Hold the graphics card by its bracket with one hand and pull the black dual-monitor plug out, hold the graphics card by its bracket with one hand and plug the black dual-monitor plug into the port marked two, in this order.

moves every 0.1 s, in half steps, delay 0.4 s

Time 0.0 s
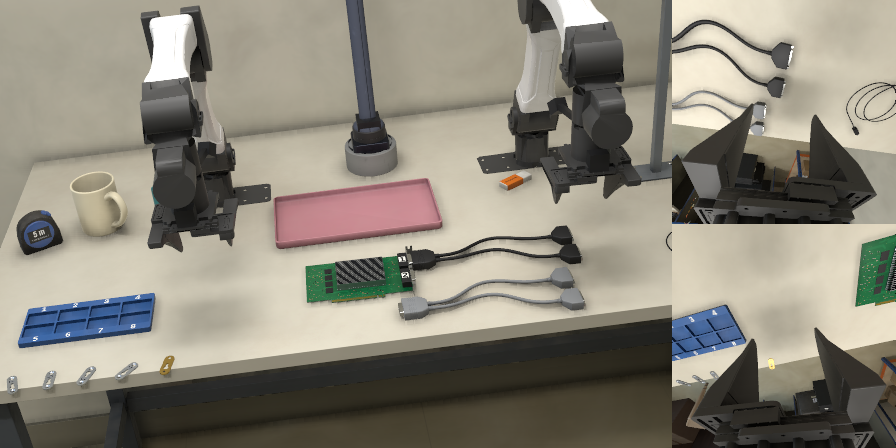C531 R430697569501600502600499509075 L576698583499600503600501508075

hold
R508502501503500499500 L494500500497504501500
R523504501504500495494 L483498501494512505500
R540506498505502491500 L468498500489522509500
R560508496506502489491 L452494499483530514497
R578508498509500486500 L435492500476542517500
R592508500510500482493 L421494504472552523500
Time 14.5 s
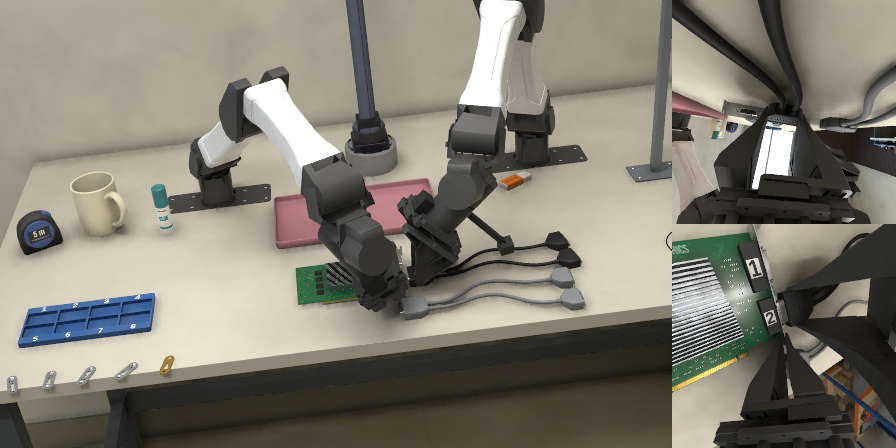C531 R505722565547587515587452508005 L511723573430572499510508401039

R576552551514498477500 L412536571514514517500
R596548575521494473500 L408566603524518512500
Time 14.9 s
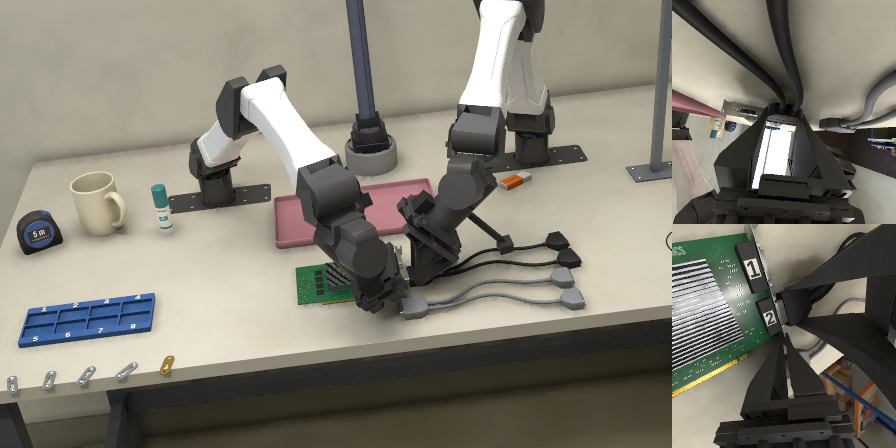C531 R506722565552584516584447505006 L510723573430571500511510401039

R600564588524482483500 L395594607527550513500
R601560586 L393592600527548515500
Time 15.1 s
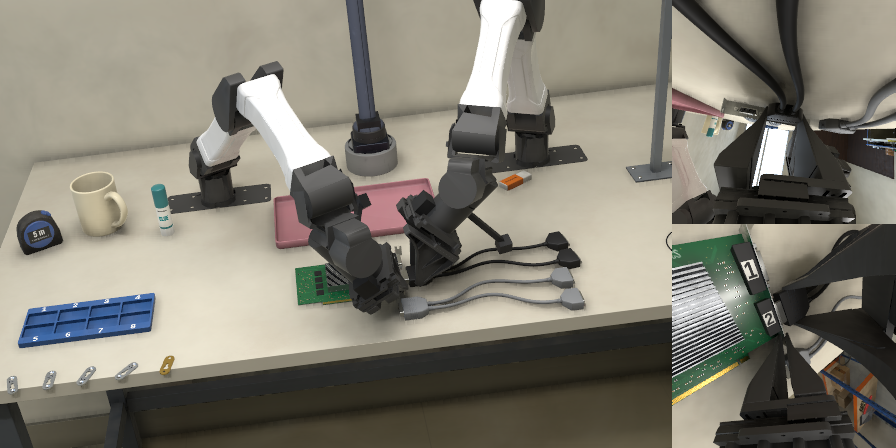C531 R507722566555582514583444503006 L510723574429570498513511401039

R598562588524484483500 L402592610531536514500
R597566590524486484500 L411594621534526511500
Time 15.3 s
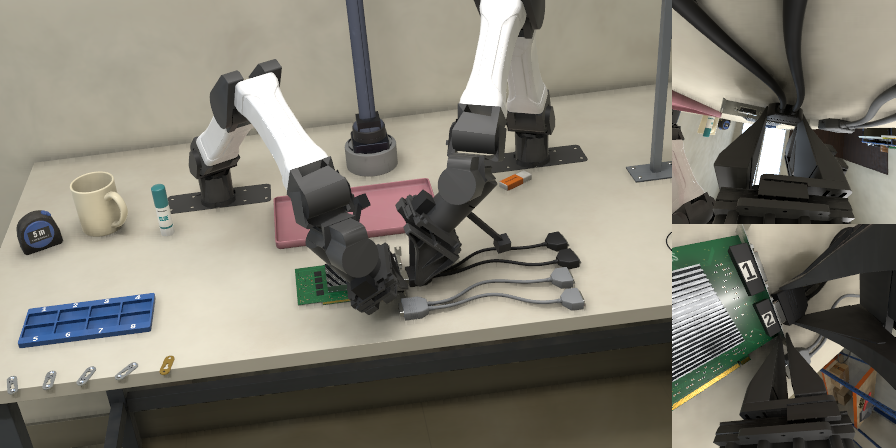C531 R507722566557581514581442501006 L509723574429571497514509401039

R599566590526488483500 L414600632539520508500
R599566592 L417602637542518505500
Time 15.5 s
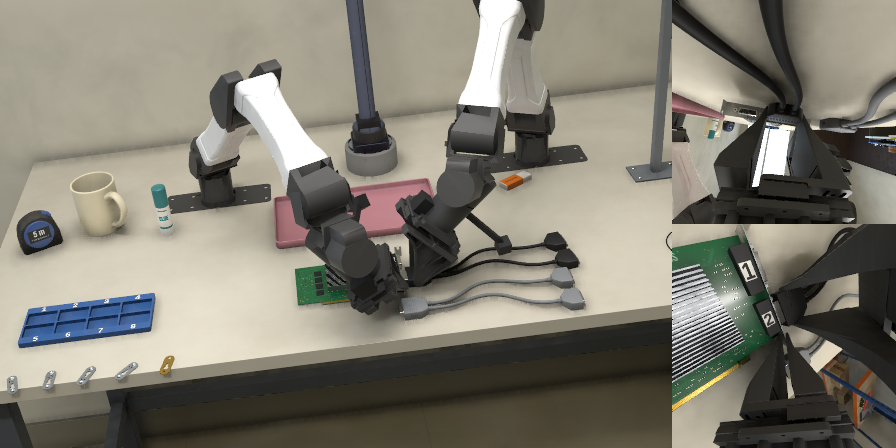C531 R507722566557581514581442501006 L509724574430571500509509401039

R597566590 L415598630542526507500
R592566582521484486500 L416586614534534511500
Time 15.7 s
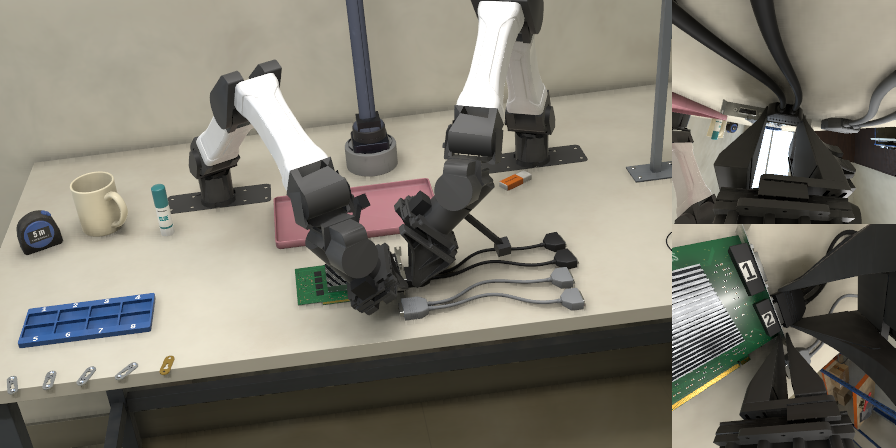C531 R507722566557581514582442501006 L509724574430571501507509401039

R575548547510484488500 L424538566517532518500
R551532510497484495500 L441494519502524520500
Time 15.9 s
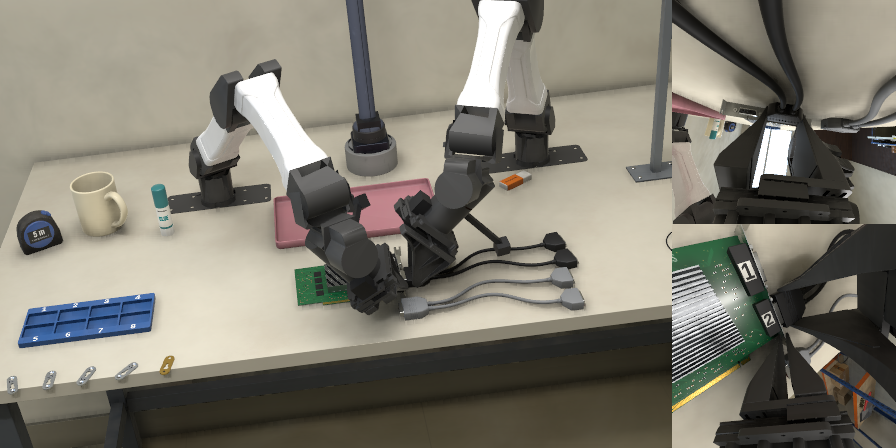C531 R507722566557581514581442501007 L508724574430571499510508401039

R512550489494486513500 L479490502501514509500
R472570476493490529500 L514494494503504497500
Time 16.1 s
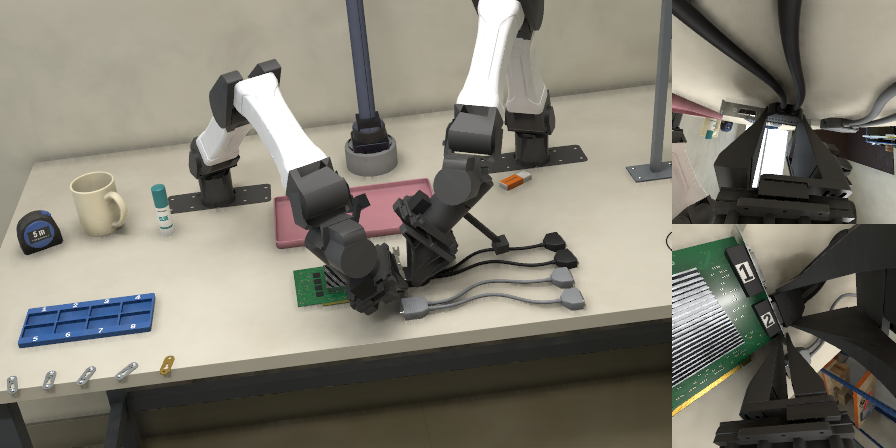C531 R507722566558581514581442500007 L508724574430571497512508401039

R456580473492494531500 L531500495504498493500
R445586474493498529500 L539508498507496492500
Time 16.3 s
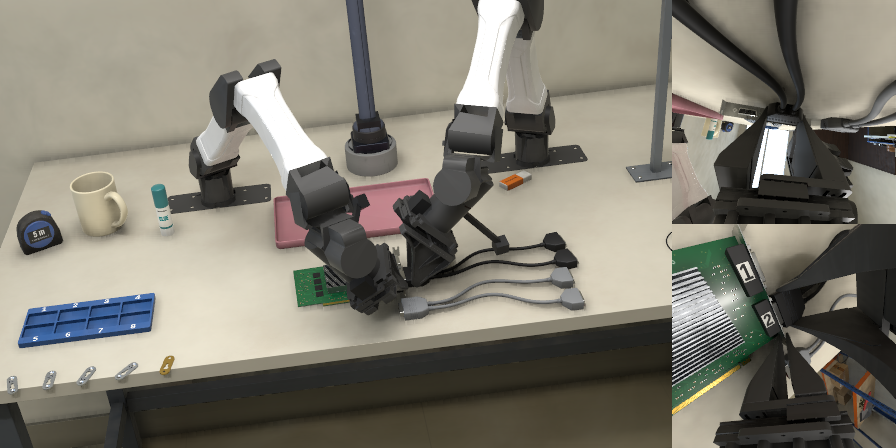C531 R507722566557581514582442502006 L508724574430571498511507401039

R448588477 L535508501507496492500
hold
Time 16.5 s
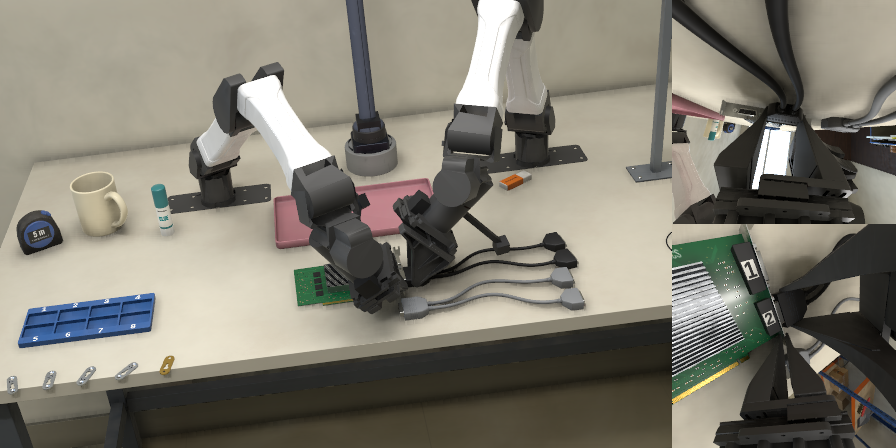C531 R506722565553583516584446506006 L509723573431572498510507401039

hold
R472546489500502515509 L516502501504498499500
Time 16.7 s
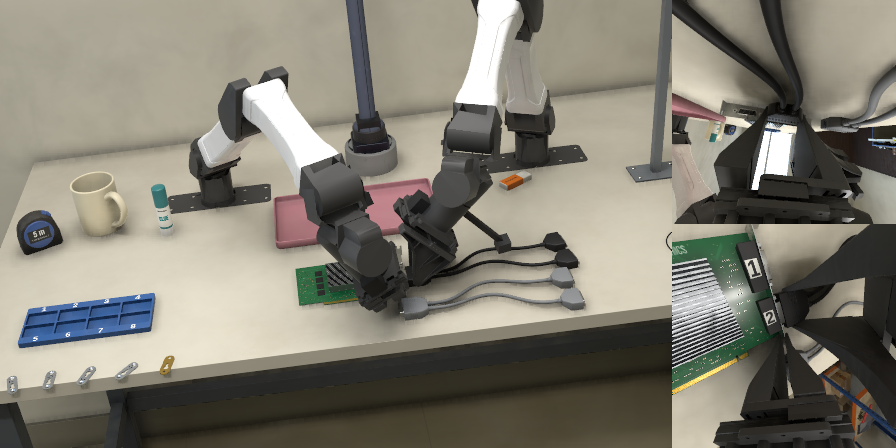C531 R506722565548586516586450509005 L510723573432573498510507401039

R490510497503504503513 L502496501503502503515
R492500498504504501500 L500496500501502504500
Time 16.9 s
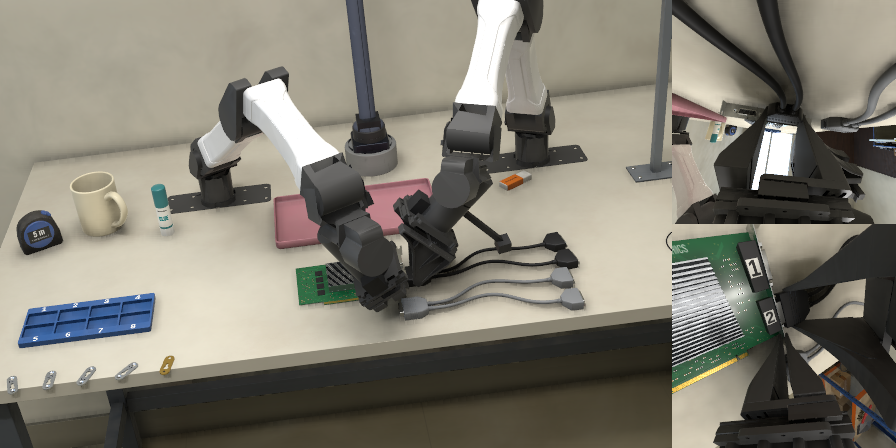C531 R505722565548586516586450509005 L511723573433574499510507401039

R490498497503504503506 L503494499501502503505
R484490497501506504500 L508476494499500504500
R480480498498508506505 L511454493496502505503
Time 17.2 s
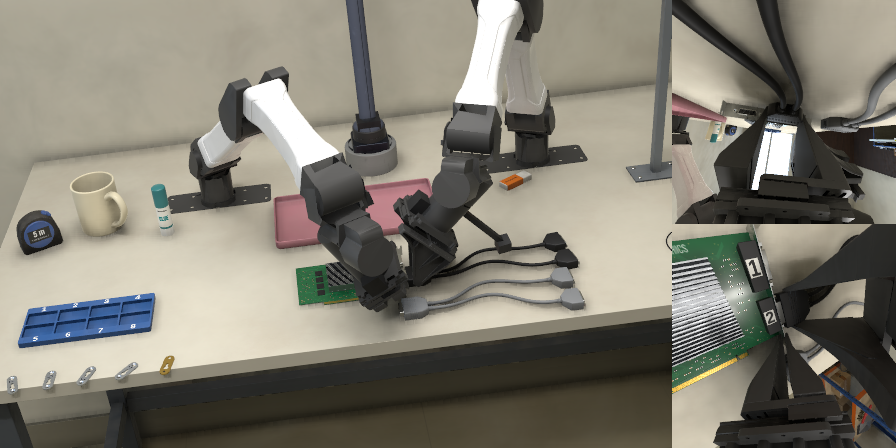C531 R506722565548586516586450509005 L510723573432574499510507401039

R476462497494508505500 L518432491
R475448494489508503505 L524414491494502505503
